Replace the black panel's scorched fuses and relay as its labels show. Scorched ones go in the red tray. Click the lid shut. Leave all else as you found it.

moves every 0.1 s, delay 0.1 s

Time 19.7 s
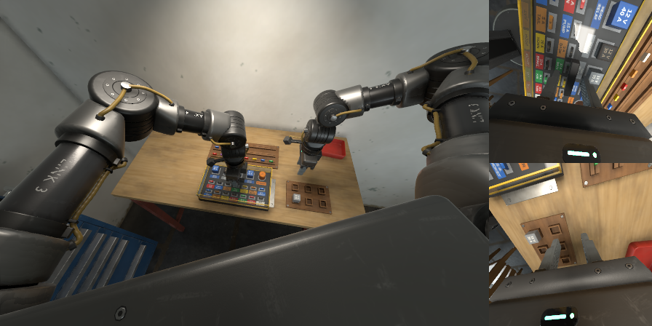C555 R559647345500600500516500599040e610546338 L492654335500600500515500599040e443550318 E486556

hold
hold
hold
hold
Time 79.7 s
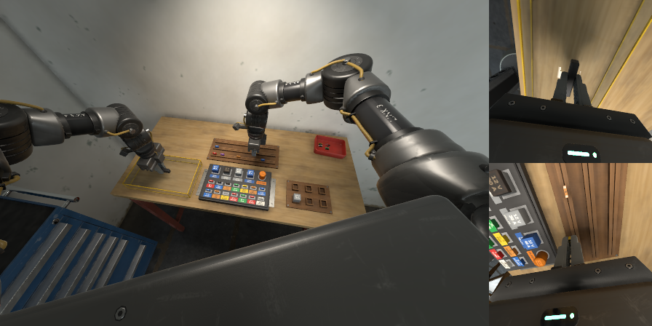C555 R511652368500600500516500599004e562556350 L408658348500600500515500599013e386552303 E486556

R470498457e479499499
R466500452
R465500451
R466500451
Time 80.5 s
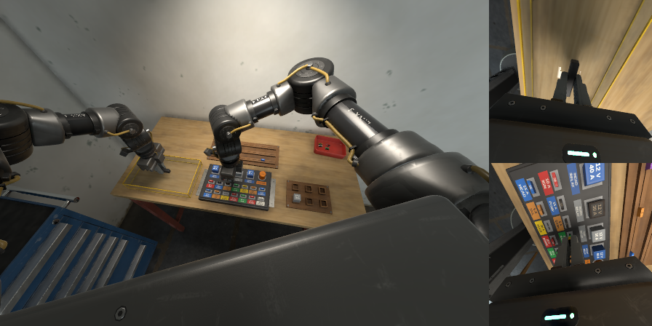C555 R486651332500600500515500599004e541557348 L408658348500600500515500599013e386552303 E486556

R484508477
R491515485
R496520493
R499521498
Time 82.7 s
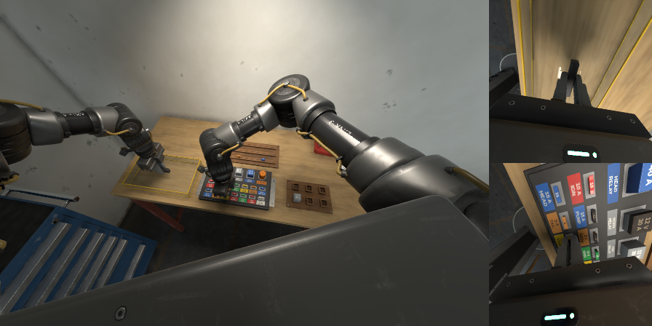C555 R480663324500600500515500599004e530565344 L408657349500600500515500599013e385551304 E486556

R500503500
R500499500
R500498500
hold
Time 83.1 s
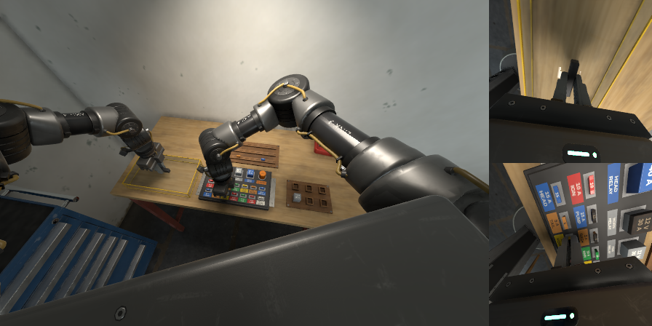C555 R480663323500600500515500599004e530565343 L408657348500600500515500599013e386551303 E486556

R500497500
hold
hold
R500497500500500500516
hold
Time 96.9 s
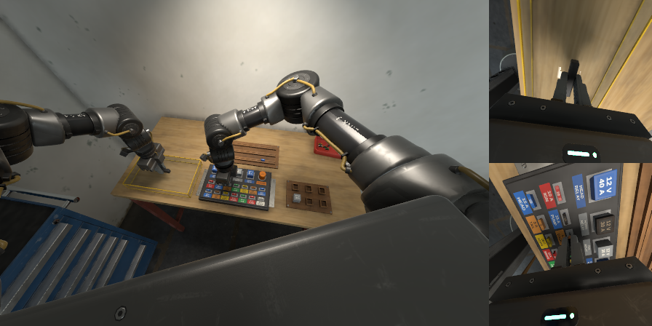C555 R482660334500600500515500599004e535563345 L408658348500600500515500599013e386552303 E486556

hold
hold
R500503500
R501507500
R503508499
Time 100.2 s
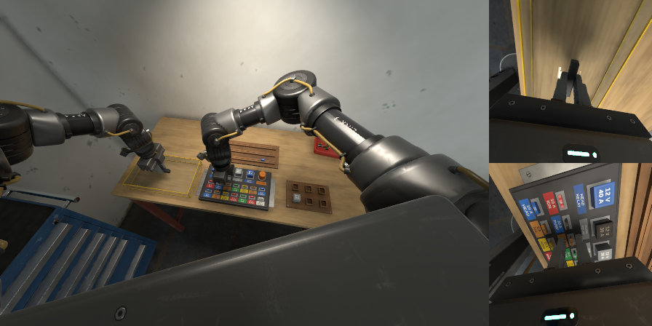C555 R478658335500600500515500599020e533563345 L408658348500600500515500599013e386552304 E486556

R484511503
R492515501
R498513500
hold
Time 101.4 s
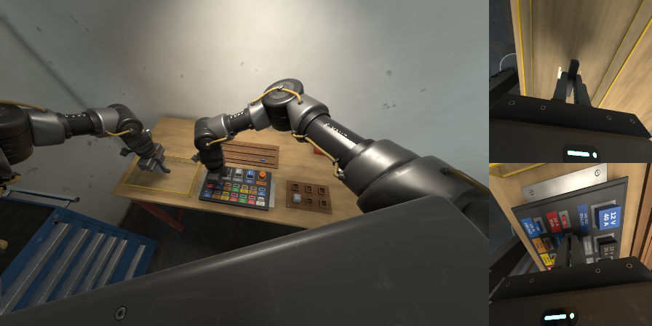C555 R473663336500600500515500599004e526566342 L408658348500600500515500599013e386552303 E486556

hold
R500496499
R500489499
R501479499
R501469499
R506471501
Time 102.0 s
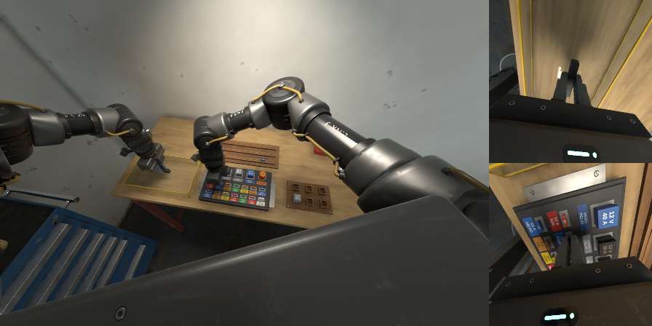C556 R473660335500600500515500599004e527564342 L408658348500600500515500599013e386552303 E486556

R515480505501500500500
R527489512
R541496518
R551499521501500500500
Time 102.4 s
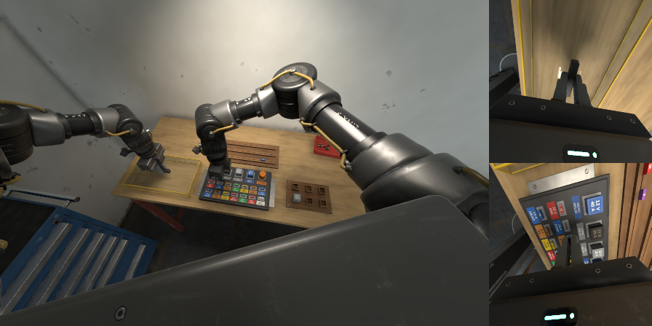C555 R480651339500600501515499599004e538557347 L408658348500600500515500599013e386552304 E486556

R556500522501500499500
R557499522501500499500
R556500522501500499500e551492505
R556500523
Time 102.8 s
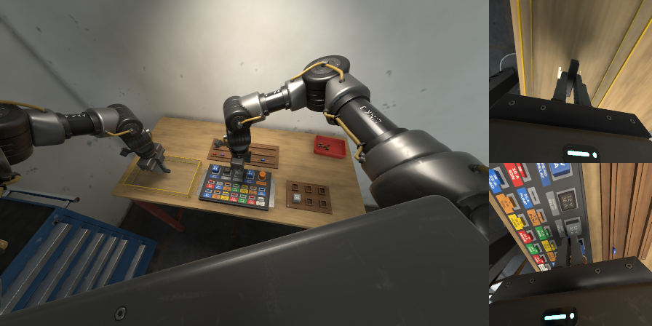C555 R501651348500600502515498599004e558555350 L408658348500600500515500599013e386552304 E486556

R555500523502500499500
R557500523
R556500522
R557500523501500500500
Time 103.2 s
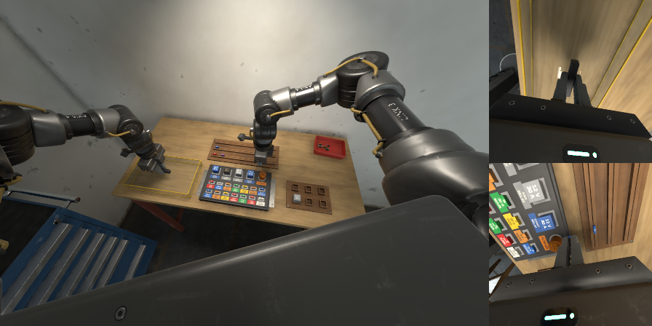C555 R520652356501600504515496599004e573554350 L408659348500600500515500599013e386553303 E486556

R556500523502500499500
R556499523
R555499523e539492487
R556500523501500499500
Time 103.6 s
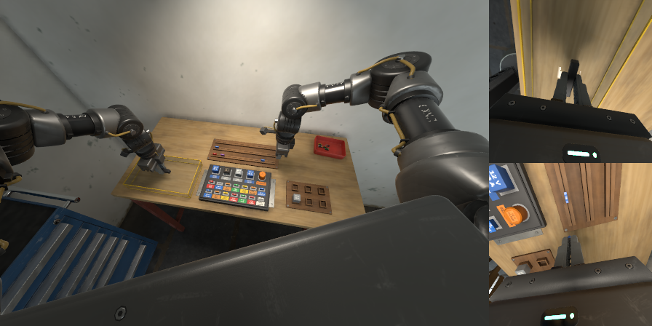C555 R542652365502600506515494599004e591553346 L408659348500600500515500599013e386552303 E486556

R556500523502500499500
R556500523
R556499523502501500500
R555499522502500500500
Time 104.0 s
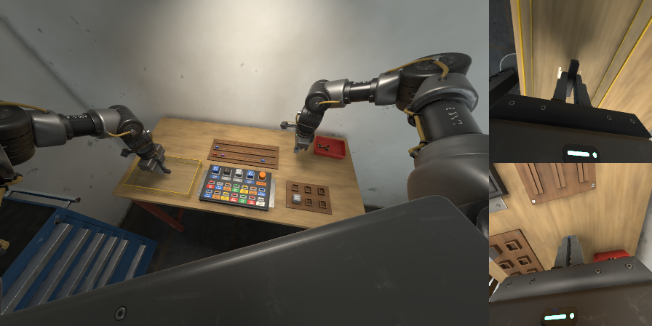C555 R564652374503600507515493599004e605551340 L408659348500600500515500599013e386553304 E486556

R556500523503500499500
R556501523
R555503522
R555506522
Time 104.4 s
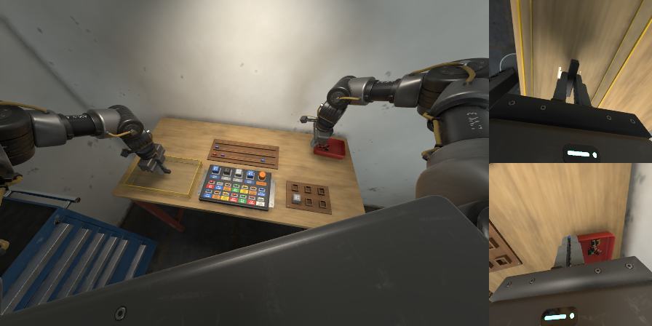C555 R585652384503599510515490598004e615551335 L408659348500600500515500599013e386553304 E486556

R553509521
R548510519
R536509515
R523506510
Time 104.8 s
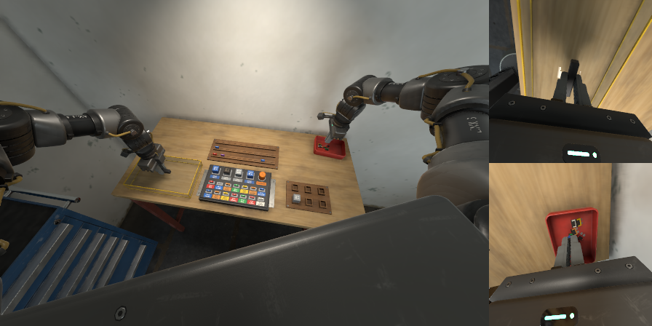C555 R608656393503600510515490598004e616555334 L408659348500600500515500599013e386553303 E486556

hold
hold
hold
hold
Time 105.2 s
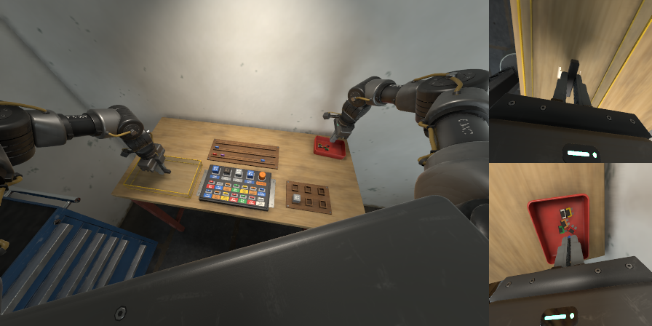C555 R612657394503599510515490598004e615556334 L408659348500600500515500599013e386553303 E486556

R500506500
R500512500
R500519499
R500521499
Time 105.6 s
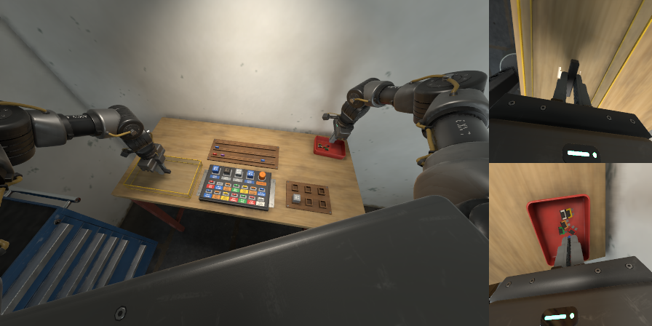C555 R612660395503599510515490598004e614559335 L408659348500600500515500599013e386553304 E486556

R500520499
R499517499500500500516
R499510499
hold
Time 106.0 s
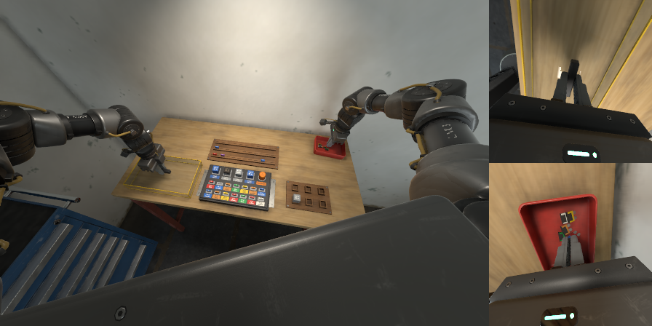C555 R612667394503599510515490598004e612563336 L408659348500600500515500599013e386553303 E486556

hold
R501498500
R501489500
R499479500
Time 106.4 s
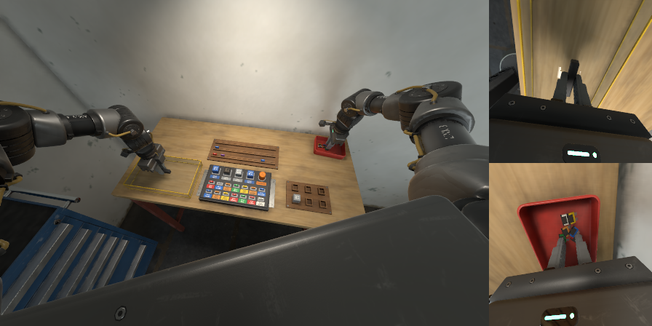C555 R612668394503599510515490598020e612563336 L408659348500600500515500599013e386553304 E486556

R494470498e509475498
R486468495
R473475491499500500500
R461486489
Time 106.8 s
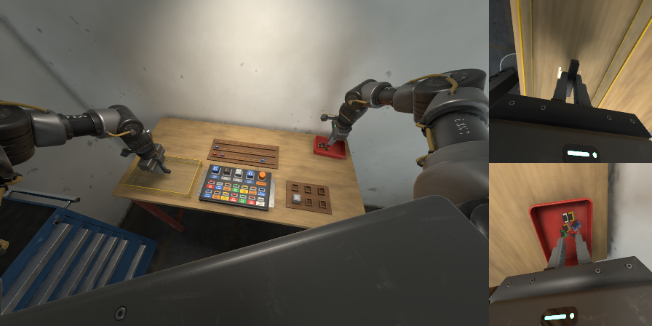C555 R608656393503599510515490598020e615553334 L408659348500600500515500599013e386553304 E486556

R450495486498500501500
R444498485498500501500
R442500484498500501500
R442500483498500501500
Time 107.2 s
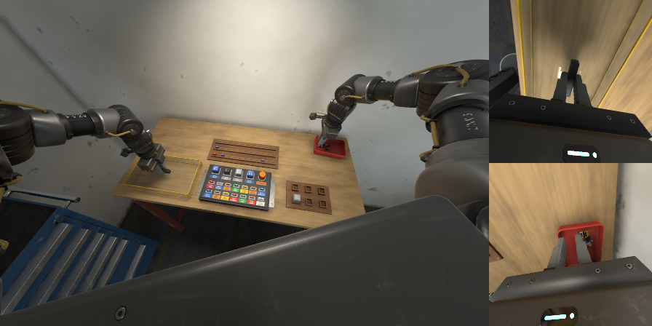C555 R592654389502600508515492598020e613552336 L408659348500600500515500599013e386553303 E486556

R442500483498500501500
R443500484497500501500
R442500484
R442500483498500501500
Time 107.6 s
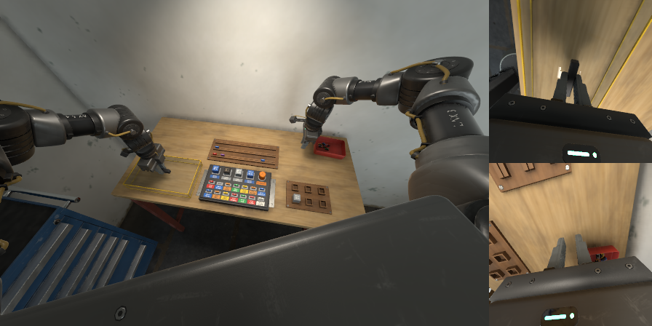C555 R569654382502600506516494599020e604553341 L408659348500600500515500599013e386553304 E486556

R442500483498500501500
R443500484498500501500e462500513
R442499484498500501500e458501513
R444499484498500501500
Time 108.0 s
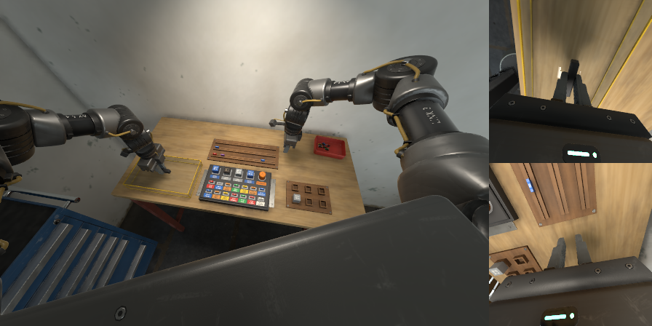C555 R547654376501600503516497599020e591554346 L408659348500600500515500599013e386553303 E486556

R453501486
R463504489498500501500
R475509493
R483515495
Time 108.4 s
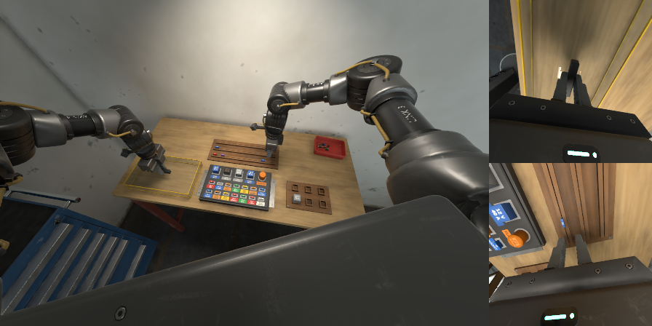C555 R528655370500600501516499599020e577556349 L408659348500600500515500599013e386553304 E486556

R491520497
R496523498
R500523499
R501520499
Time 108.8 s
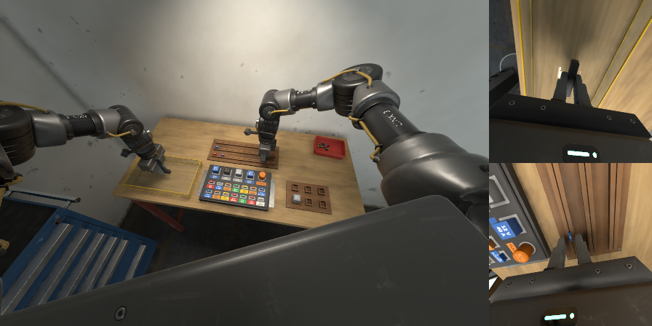C555 R523662369500600500516500599020e571562349 L408659348500600500515500599013e386553304 E486556

R501512500
hold
hold
hold
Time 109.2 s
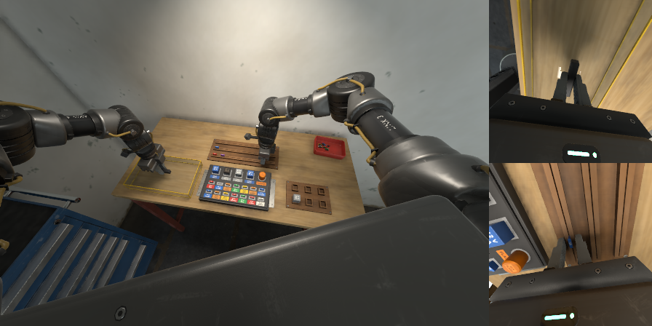C555 R523668369499600500516500599020e570565349 L408659348500600500515500599013e386553303 E486556

R500499500500500500480
hold
hold
hold
hold
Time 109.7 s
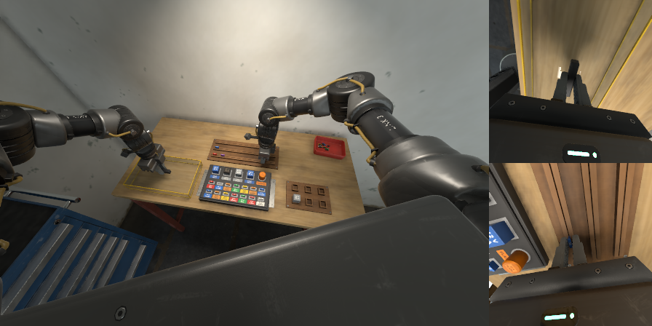C555 R523668369500600500516500599004e570565349 L408659348500600500515500599013e386553303 E486556

hold
R500496500
R500488500
R500477499
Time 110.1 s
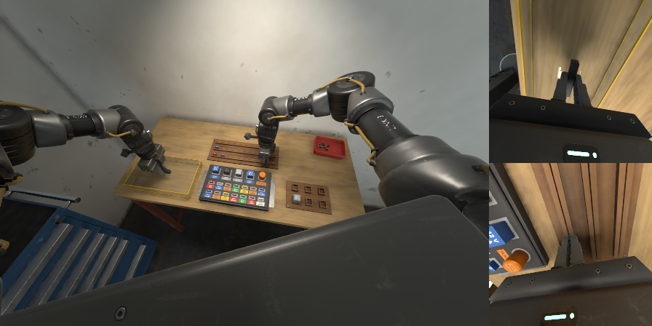C555 R523667369499600500516500599004e570565349 L408659348500600500515500599013e386553304 E486556

R499467499
R495466495
R488472491
R475483483
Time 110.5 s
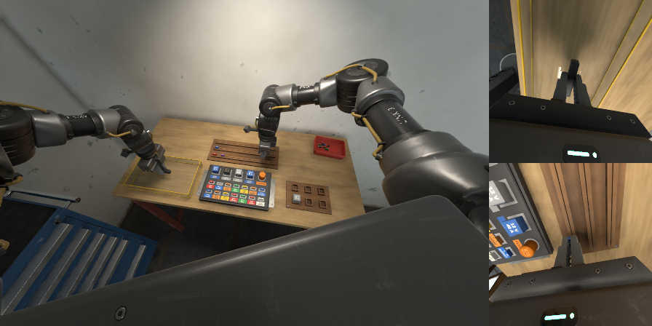C555 R521654368499600500516500599004e572557350 L408659348500600500515500599013e386553304 E486556

R462493475
R453498470
R450500467
R449500466
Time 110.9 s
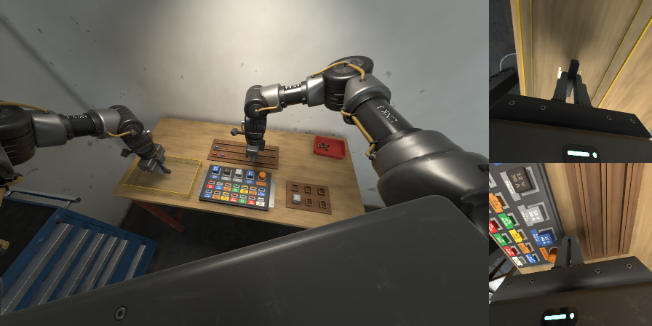C555 R507652359500600500516500599004e563557350 L408659348500600500515500599013e386553303 E486556

R450500466e452504495
R450500466e449502493
R450500467
R455501470
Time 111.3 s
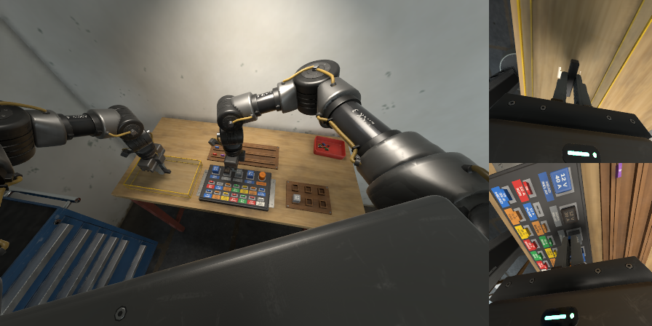C555 R487652345500600500516500599004e545558348 L408659348500600500515500599013e386552304 E486556

R464502477
R476508484
R486515490
R493520495
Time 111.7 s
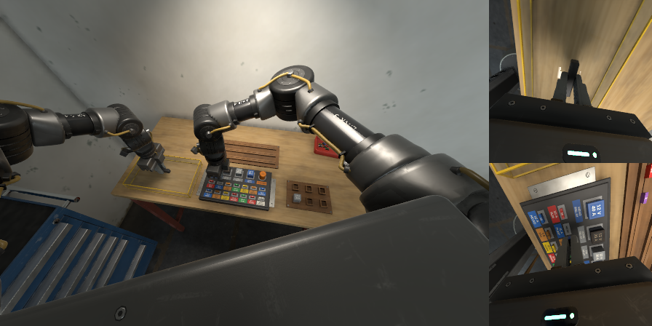C555 R474653337500600500516500599004e530560344 L408658348500600500515500599013e386552304 E486556

R498521498
R500516499
R500509499501499500500
hold
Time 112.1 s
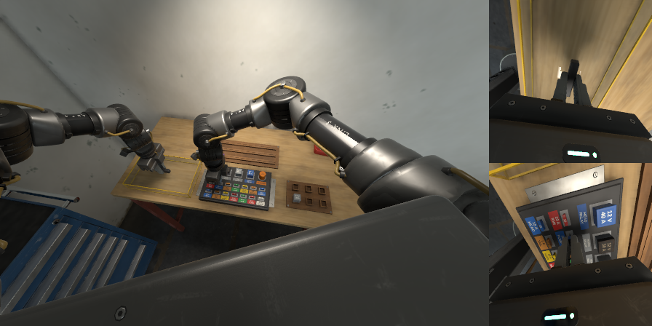C555 R473661336500600500515500599004e527565342 L408658348500600500515500599013e386552303 E486556

hold
hold
R501503500
R501507500
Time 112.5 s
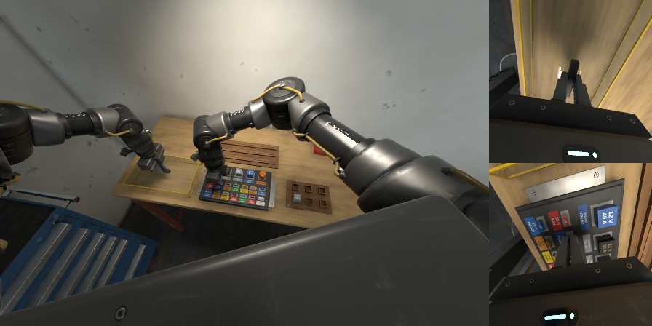C555 R472661336500600500515500599004e527565342 L408658348500600500515500599013e386552303 E486556

R503508499
R504506499
R500507499
R497507500
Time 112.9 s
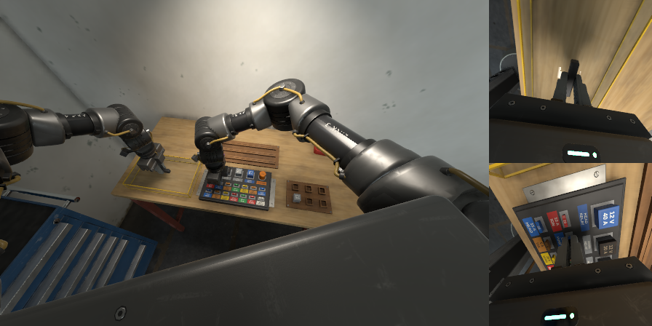C555 R473662336499600501515499599004e527566342 L408658348500600500515500599013e386552304 E486556

R500509500
R503510499
R502511499
R500512500
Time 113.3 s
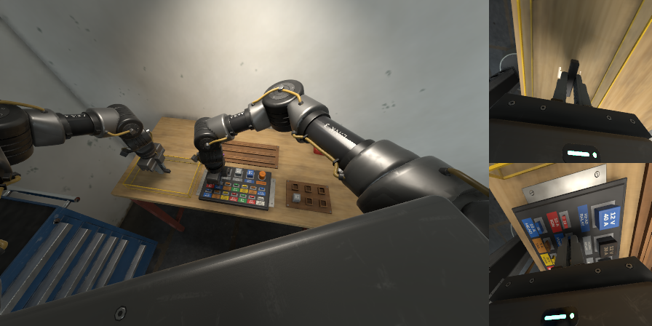C555 R473663336499600501515499599004e527567342 L408658349500600500515500599013e386552304 E486556

hold
R500508500
R501504500
R501499500
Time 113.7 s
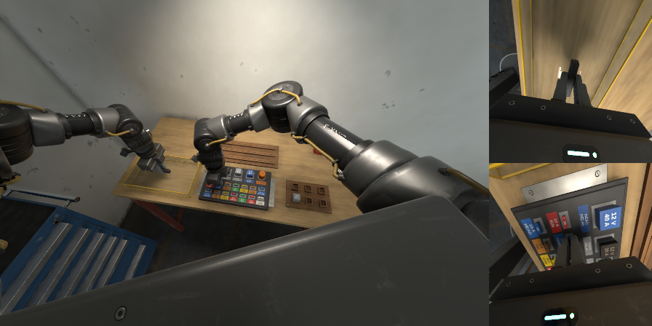C555 R472664337500600501515499599004e526567342 L407658349500600500515500599013e385552304 E486556

R501498500
hold
hold
hold
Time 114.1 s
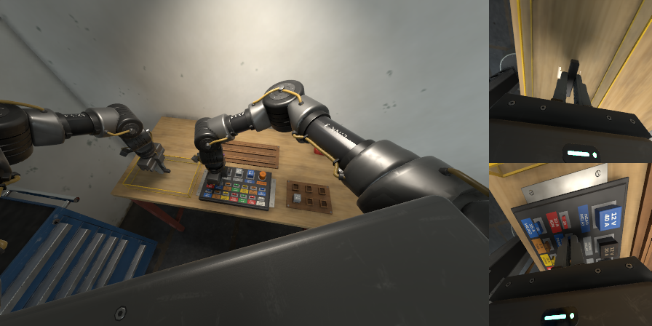C555 R473663336500600500515500599004e527567342 L408658348500600500515500599013e386552303 E486556

hold
R501498500500500500516
hold
hold
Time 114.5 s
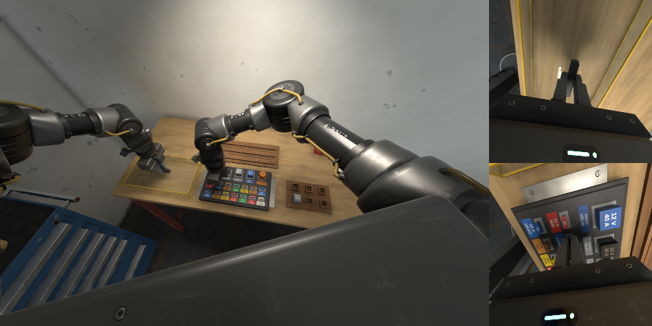C555 R473663336500600500515500599014e527567342 L408658348500600500515500599013e386552303 E486556

R500499499
hold
hold
R500495499
